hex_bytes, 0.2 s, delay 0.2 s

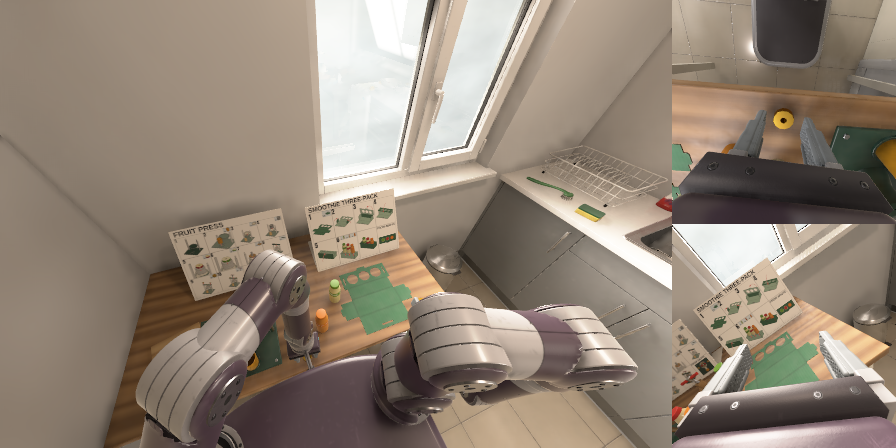R 288 660 308, -8 29 95, 96 29 -1, 94. L -100 843 222, 0 100 1, -97 0 -23, 49. Base. Camera 876, 0 71 71, 100 0 0

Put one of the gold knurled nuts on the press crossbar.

8008008008008008000008067F98368008008007AD800800800
